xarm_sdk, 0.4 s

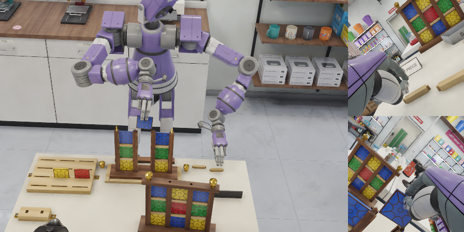R 534 0 313, 42 -9 -90, 91 4 42, 0, tips 19 64 113, 21 76 126, 4 75 126, -10 38 59. L 479 333 34, 50 4 -86, -86 -9 -50, 7, tips 20 -63 113, 21 -85 125, 4 -85 125, -10 -38 59. Base. Camera 2001 85 1367, -81 2 -58, -1 100 5
right.set_servo_cartesian([534.2, -0.3, 313.0, 154.9, 5.5, 90.2])
right.set_gripper_position(0)
right.move_thumb(19.3, 64.1, 112.7)
right.move_index(20.9, 75.7, 125.6)
right.move_middle(4.0, 75.5, 126.0)
right.move_ring(-9.8, 37.6, 58.7)
left.set_servo_cartesian([478.6, 333.4, 34.1, -149.8, -0.3, -84.5])
left.set_gripper_position(60)
left.move_thumb(19.8, -63.5, 112.7)
left.move_index(21.4, -85.4, 125.1)
left.move_middle(4.0, -85.1, 125.5)
left.move_ring(-9.7, -37.9, 58.7)
base.move(0.0, 0.0, 0.0)

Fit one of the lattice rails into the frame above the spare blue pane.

right.set_servo_cartesian([534.3, -0.4, 313.1, 154.9, 5.5, 90.2])
right.move_thumb(19.6, 68.1, 109.9)
right.move_index(20.8, 68.9, 124.6)
right.move_middle(4.1, 72.5, 125.3)
right.move_ring(-9.9, 37.4, 59.0)
left.set_servo_cartesian([478.3, 333.5, 34.4, -149.8, -0.2, -84.4])
left.set_gripper_position(121)
left.move_thumb(20.8, -66.5, 109.7)
left.move_index(21.4, -93.4, 125.1)
left.move_middle(4.0, -97.1, 125.5)
left.move_ring(-9.7, -38.0, 58.6)
base.move(0.2, 0.1, 0.0)
